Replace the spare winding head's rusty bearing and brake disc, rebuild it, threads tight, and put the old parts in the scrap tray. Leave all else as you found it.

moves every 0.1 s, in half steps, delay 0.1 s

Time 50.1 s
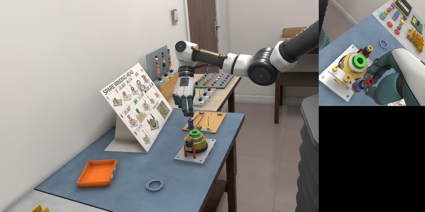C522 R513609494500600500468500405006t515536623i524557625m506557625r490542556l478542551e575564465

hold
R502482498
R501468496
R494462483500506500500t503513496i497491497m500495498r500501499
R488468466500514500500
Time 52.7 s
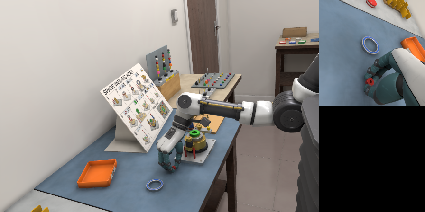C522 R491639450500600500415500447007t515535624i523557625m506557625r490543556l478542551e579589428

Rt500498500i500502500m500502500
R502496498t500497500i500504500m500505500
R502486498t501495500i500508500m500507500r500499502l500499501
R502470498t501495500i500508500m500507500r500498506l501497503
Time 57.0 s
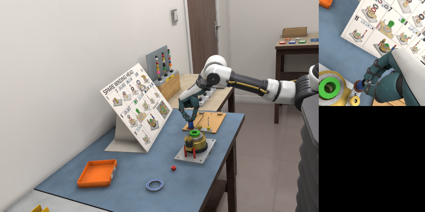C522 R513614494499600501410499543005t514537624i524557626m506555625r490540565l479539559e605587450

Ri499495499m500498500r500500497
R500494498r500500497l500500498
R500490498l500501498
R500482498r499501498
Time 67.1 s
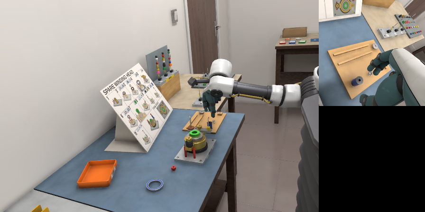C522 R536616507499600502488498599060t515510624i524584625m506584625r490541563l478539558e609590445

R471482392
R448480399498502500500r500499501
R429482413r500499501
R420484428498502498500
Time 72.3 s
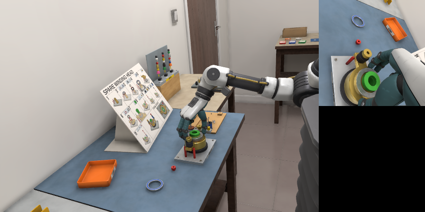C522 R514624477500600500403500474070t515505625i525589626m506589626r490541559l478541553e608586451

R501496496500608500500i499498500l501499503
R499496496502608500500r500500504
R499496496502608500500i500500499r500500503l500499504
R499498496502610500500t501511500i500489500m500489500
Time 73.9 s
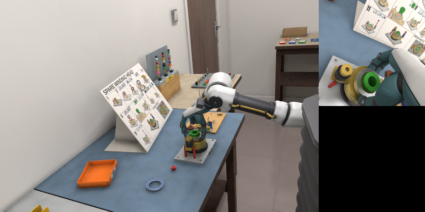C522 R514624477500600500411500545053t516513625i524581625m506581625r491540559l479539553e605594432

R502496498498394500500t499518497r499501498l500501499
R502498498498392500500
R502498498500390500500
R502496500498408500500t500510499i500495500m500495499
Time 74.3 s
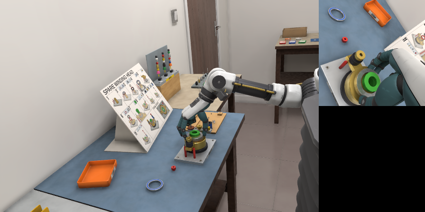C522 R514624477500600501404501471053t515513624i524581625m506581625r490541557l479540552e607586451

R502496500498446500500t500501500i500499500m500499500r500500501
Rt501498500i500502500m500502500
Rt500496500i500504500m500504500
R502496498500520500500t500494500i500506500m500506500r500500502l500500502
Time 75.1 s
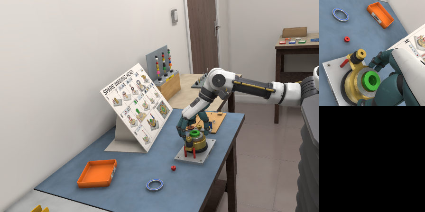C522 R515624477500600500400500504067t515506624i524588626m506588625r490539562l478539557e609590444

R497498497502608500500r500501503
R497498497502608500500t500509500i500493500m500492500r500500502l501500502
R499498496502612500500t500502500i500499500m500499500
R500498498502614500500t500507500i500497500m500497500r500501500l501500500
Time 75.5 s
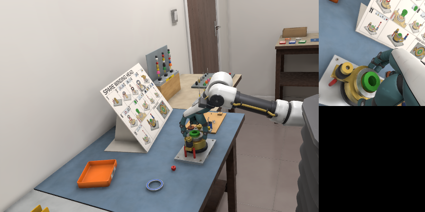C522 R514624477499600499431500573058t515511625i524584626m506583625r490540565l479539559e600596423

R500498498502612498500t500513499i499494500m500494499r500500497l500500497
R497496497502600498500t501518498i499490499m500490498r500500497
R497494497502558500500r500500497l501500497
R498496498502508500500t503517498i499490499m500491499r500500497l501501498
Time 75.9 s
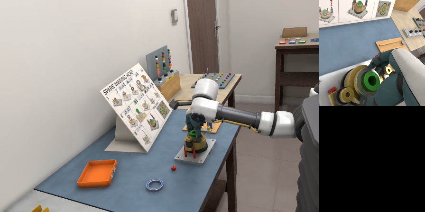C522 R514624476500600500489500599053t513514624i524582625m506581625r490540562l479539556e587594415

R500496500500450500500l501501498
R500494498500410500500t503518497r500500497l500500498
R500494498500390500500l500500498
R500496498500390500500r500501497l500500498
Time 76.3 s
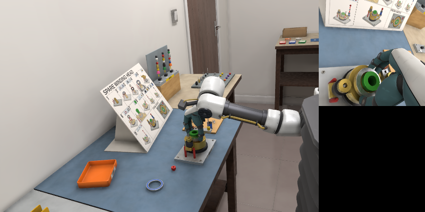C522 R514624477500600500441501580053t515514624i523582625m506581625r490540559l479540554e597595421

R500496498500390502500
R499496496500394502500
R499496496500394500500r499501499l500501499
R499496496498394500500
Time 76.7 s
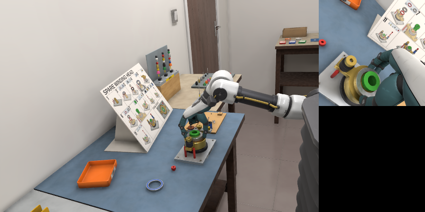C522 R514624477500600501401500516053t515514624i523582625m506581626r490541557l479540552e608591440

R499496496498392500500
R501494496498398500500r500501499l500501499
R501494496498432500500
hold
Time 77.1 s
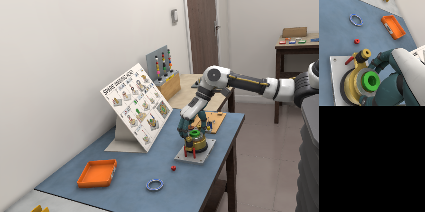C522 R514624477500600501412500452053t515514624i523582625m506581626r490542556l478542551e604584454

hold
hold
R501494496500500500500t501509499i500495500m500496499
R501494496500498500500t501500500i500499500m500499500
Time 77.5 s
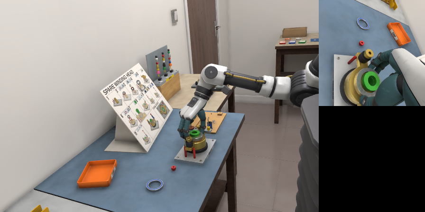C522 R514624477500600500413500450053t514514624i523582626m505581626r490542556l478542551e604584454

Rt500498500i500502500m500502500
R503496495500508500500t500496500i500504500m500504500
R503496495500546500500t501493500i500506500m500506500r500499502l500499501
R501498496500586500500i500504500m501505500r500497503l501497503
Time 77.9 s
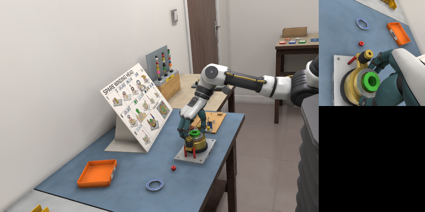C522 R514624477500600500408500460062t514509624i523586626m505585626r490542556l478542551e606585453

R501498496500606500500t501497500i500501500m501502500r500499506l500499504
R499496496500610500500r500500504l500499503
R499496496502610500500r500499503l500501504
R500498498502608500500t500505500i500497500m500496500r500500505l501499505
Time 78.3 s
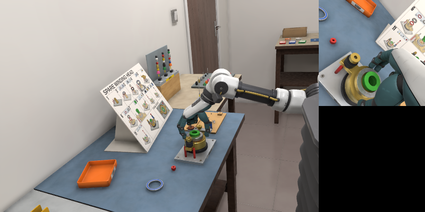C522 R514624476500600499406500534067t515506624i523588626m506587626r490540562l478540556e607593436

R500500498502610500500t500511500i500489500m500489500
R498498498502612500500t500502500i500501500m500499499
R497496497502614498500t500506500i500499500m500498499r500501500l501500500
R499498496502610498500t501511499i500497499m500496498r500500497l500500497
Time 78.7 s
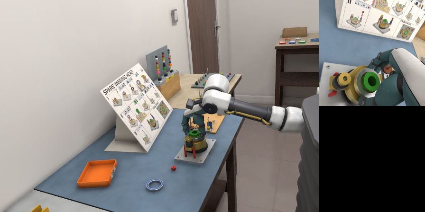C522 R514624476499600499458501591058t515511624i524585626m506584625r490540566l479539560e594595418

R499496496502576500500t501518498i500491499m500491499l501500497
R500496498502530500500r500500497
R500496500502470498500t502517498i499491500m500490499r500500497l501501497
R500496500500422498500
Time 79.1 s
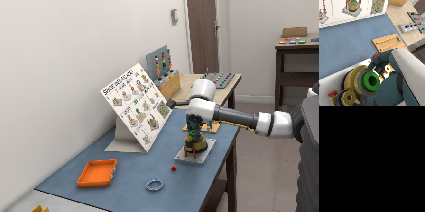C522 R514624476500600500481500598053t514514624i524582625m506582625r490540562l479539556e588594415

R502496498500394500500t503518497r500500497l500500498
R502496498500390502500r500500497l500500498
R500498498500392502500
R500498498500394500500
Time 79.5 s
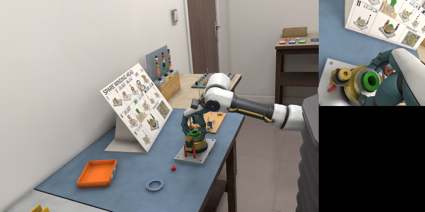C522 R514624477500600500419500559053t516514624i523582626m506581625r490540559l479540553e603595428

R499496496500392500500t500518498r500501498l500501498
R499498496498394500500
R499498496498392500500
R499496496498390500500t501517498r499501499
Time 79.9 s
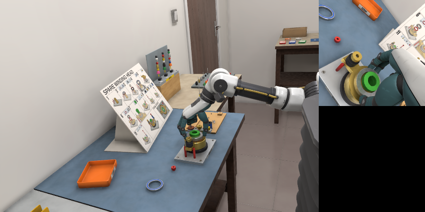C522 R514624477500600501401500486053t515514624i523582626m506582625r490541557l479541551e608588448

R499496496498416500500t500508499i500496499m500496499r500501500
R501496496498456500500t500499500i500501500m500501500r500500501
Rt500498500i500503500m500502500
Rt500496500i500505500m500504500r500499500
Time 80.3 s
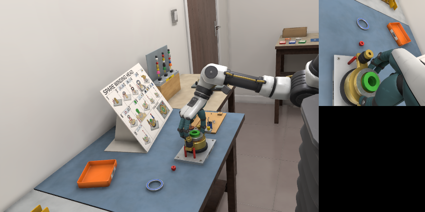C522 R514624477500600500414500450057t515512624i523584626m506583625r490541557l479541551e604584454

R502498498500530500500t501494500i500506500m500506500r500500502l500499502
R500498498500572500500i500502500m500504500r500499504l500499505
R501498496500600500500t500497500l500499505
R501496496500608502500l500499502
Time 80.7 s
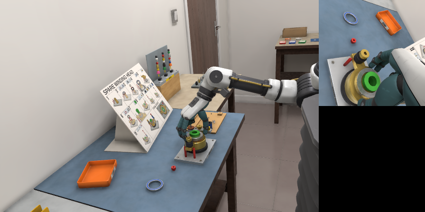C522 R514624477501600500401501489067t515506624i523588626m506588625r491540561l478540555e609588448

R499496496502608502500m500499500r500500502l500500502
R497496497502608500500
R498498498502610500500t500511500i500490500m500489500r500500504l501500504
R498498498502610500500t500504500i500499500m500498500l501500502
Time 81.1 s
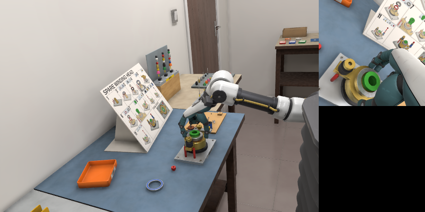C522 R514624476500600499421500561062t515508625i524585626m506585625r491540563l478539558e603595427

R500496498502612500500i500498500m500497500l501500502
R500496498502614498500t500501500i500499500m500498500
R499496496502594498500t501509499i500494499m500494499r499501499l500500499
R499496496502550500500t501516498i499492499m500492498r500500497l500500497
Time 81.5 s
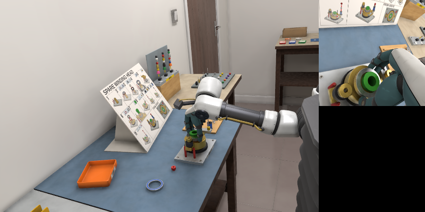C522 R514624476499600499484500599056t515512624i524582626m506583626r490540565l479539559e588594415

R502496498502494500500t501517498i499491499m500490498
R502496498500440500500t501517498i499490499m500489498r500500497l501500497
R502496500500404500500m500489498r500500497
R502496500500390500500l501501498
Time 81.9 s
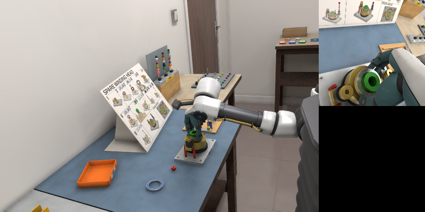C522 R514624476500600499454501589053t515513624i524581625m506581625r490540561l479539556e594595418

R502496498502388500500r500500497l500500498
R502496498502390502500
R502496498500392502500r500501497l500500498
R502496498498394500500
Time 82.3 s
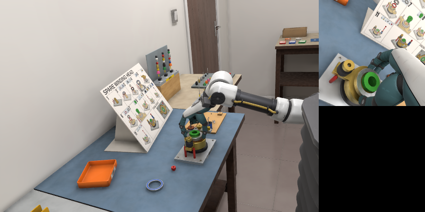C522 R514624477500600501405500531053t516513624i524581625m506581625r491540558l479540554e607593436

R502496498498394500500
R502496498498390500500r499501499l500501499
R502496498498400500500
R502494498498440502500
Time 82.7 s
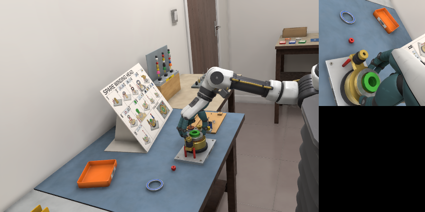C522 R514624477500600500409500459053t515513624i524581625m506581625r490541557l479541552e605585453

R502494498498478502500r500501499l500501499
hold
R502496498500500500500
hold
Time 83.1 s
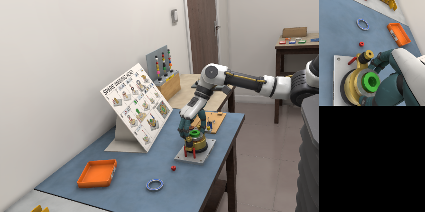C522 R514624477500600500413500450053t515513624i524581625m506581625r490542556l478542551e604584454

Rt500516498i500492500m500491498r500501500
Rt500507499i500497500m500496499
R502496498500498500500t500499500i500501500m500501500r500499500
Rt500497500i500503500m500502500r500499500
R502496498500502500500t500496500i500504500m500504500
R502496498500534500500t500494500i500505500m500505500r500499502l500499501
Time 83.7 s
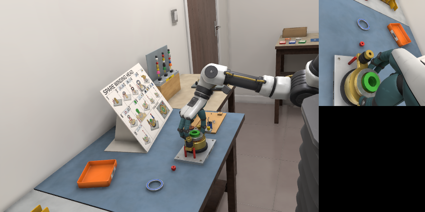C522 R514624477500600500414500450058t515511624i524584625m506584625r490542556l478542551e604584454

R502498498500576500500i500503500r500499506l500499503
R501498496500600500500t500498500m500501500r500499505l500499503
R499496496500608500500l501498506
R499496496502610500500r500500502
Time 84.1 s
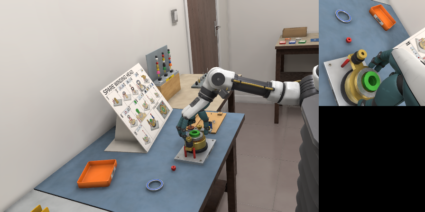C522 R514624477500600499400500500066t515506624i524587625m506588625r490540561l478540554e609590443

R499496496502608500500r500500502l501499504
R499498496502608500500t500511500i500489500m500489500r500500504l500500502
R498498498502610500500t500505500i500498500m500498500
R498498498502612498500t500504500m500499500
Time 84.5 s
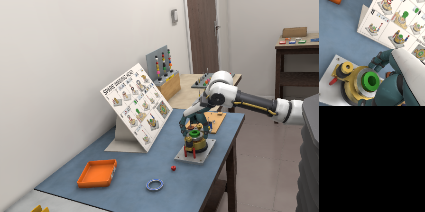C522 R514624476499600499429500570057t515511624i524583626m506583626r490540565l479539559e599596422

R500498498502612498500t500501500i499499500m500498499
R499496496502588500500t501509500i499494500m500494499r500500499l500500499
R500496498502544500500t501516498i499491499m500491498r500500497l501500497
R500496498502488498500t502517498i499491499m500491499
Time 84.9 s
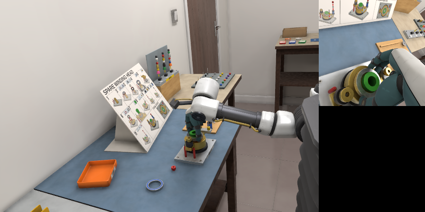C522 R514624476499600500488500599055t514513625i524583626m506582625r490540565l478539559e587593415

R502498498502434498500t502518497i499490499m500491498r500500497l501501497
R502496498500402500500m500491499r500500497l501501498
R502496500500390500500l500500498
R502496498500388500500r500500497l500500498
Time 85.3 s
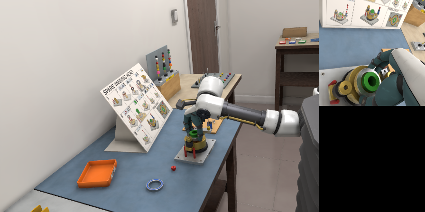C522 R514624476500600500445500583053t515514624i524582625m506581625r491540561l479540555e598595422

R500496498500390500500
R500496498500392500500r500501497l500501498
R502496498498394500500
R502496498498392500500
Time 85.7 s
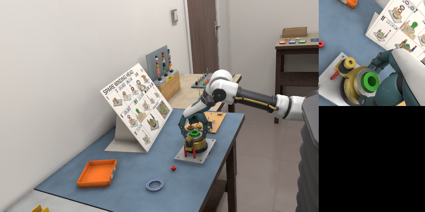C522 R514624477501600501402500520053t515514624i524582625m506581625r491541558l479540553e608591442

R500496498498392500500t500517498r499501499l500501499
R502496498498406500500t500510499i500494500m500495499
R502496498498442500500t500502500i500499500m500499500r500499500l500500501
Rt500499500i500502500m500502500r501499501l500499501
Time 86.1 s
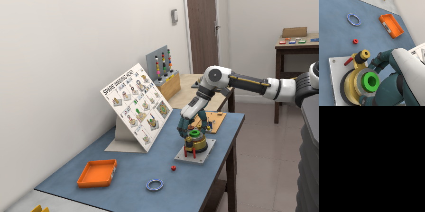C522 R514624477500600501412500453054t515513624i524582625m506581625r490542557l478541552e604584454

Rt500497500i500504500m500504500
R502496498500518500500t500494500i500506500m500506500r500500501l500499501
R502498498500560500500t500494500i500504500r499500503l500500502
R501498496500594500500t500496500i500501500m501502500r499499504l500500502
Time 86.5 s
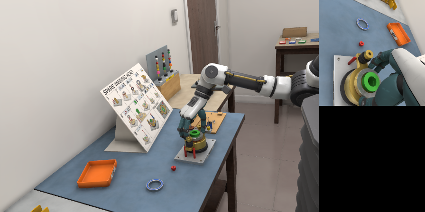C522 R514623477500600500409500458064t515508624i524587625m506587625r491541558l478540553e607585452

R501496496500606500500r500498503l501498503
R499496496500608500500r500499503l501498503
R497496497502608500500l501499503
R497498497502610500500t500508500i500493500m500493500r500501504l500501503
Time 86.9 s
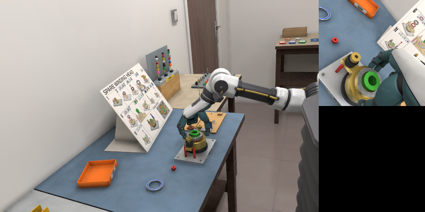C522 R515623476500600499405500531067t515506624i524588625m507588625r490539563l479538557e606594434

R498498498502610500500t500503500i500499500m500499500r500501503
R500498498502610500500t501508500i500497500m500496499r500501501l500501500
R500496498502614500500t500504500i500501500m500500499r500501501l500500501
R500494498502604500500t500504500
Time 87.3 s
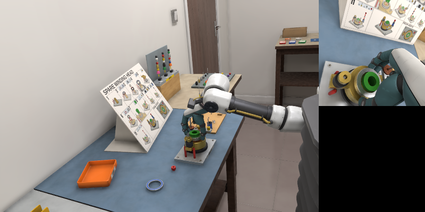C522 R514624476499600499454501589057t515512624i524584626m507584625r490540566l479540559e593595417

R498494498502564498500i500499500m500499500
R498496498502514498500t501509499i500495500m500495500r500500498l500500498
R500498498502456500500t502515498i499492499m500492499r500500497l501500497
R502498500500412500500t502517498i499492499m500492499
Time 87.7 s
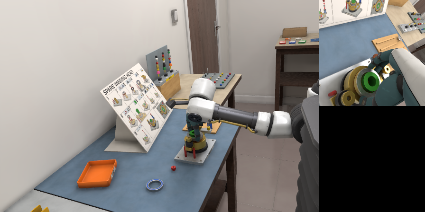C522 R514624476500600500484500599055t514513624i524583626m506583625r490541565l478539559e589594415

R502496500500392500500t502518498i499491500m500491499r500500497l501501497
R502496500500388502500t500518498i499491500r500500497
R500496498500390502500l500500498
R500498498500392500500t499518497r500500497l500500498
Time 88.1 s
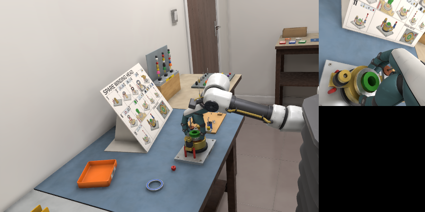C522 R514623476500600500421500561053t516514625i524583626m506582625r490540561l479540555e604595429

R500498498500394500500
R500498498500394500500r500500497l500501498
R500498498498392500500
R500496498498392500500
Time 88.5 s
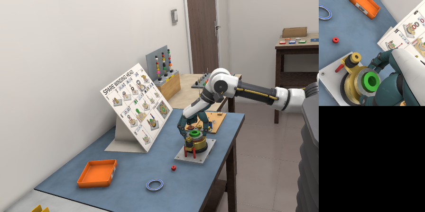C522 R514623477500600501400501490053t514514624i524582626m506582625r490540558l479541553e608587449

R500496498498428500500r499501498l500501498
R500496498498468500500
hold
Rr500502499
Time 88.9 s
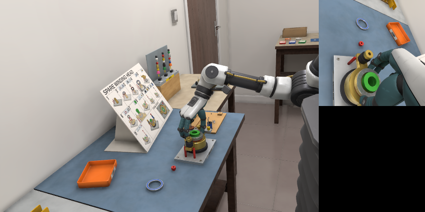C522 R514623477500600500413500450053t514514624i524582626m506582625r490541556l478542551e604584455

hold
Rt501510499i500495500m500495499r500501500
Rt500501500i500499500m500499500r500499500
R500498498500498500500t500498500i500502500m500502500
R500498498500500500500t500496500i500504500m500504500r500499500
R502498498500522500500t500493500i500506500m500506500r500499502l500499501
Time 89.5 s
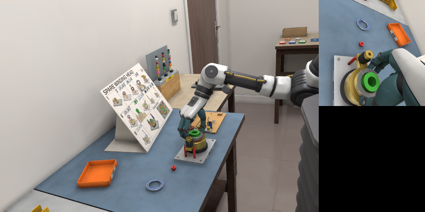C522 R514623477500600500414500450057t514512624i524584626m506583625r490542556l478542551e604584455

R502498498500564500500t501494500i500504500m500504500r500499506l501497503
R501498496500596500500t501497500i500501500m500501500r500499505l500498505
R501496496502606500500
R499496496502606500500r500500502l500500502
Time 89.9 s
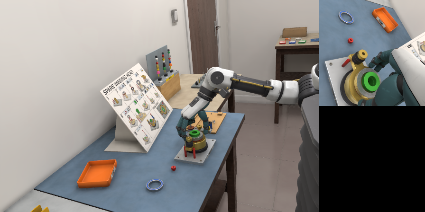C522 R514624477500600499400500495067t515506624i524588626m506588625r490540561l478539555e609590444

R499496496502608500500r500500502l500501503
R500498498502610500500t500508500i500494500m500492500r500500504l501500504
R498498498502610500500t500511500i500490500m500489500
R498498498502612500500i500490500m500495500
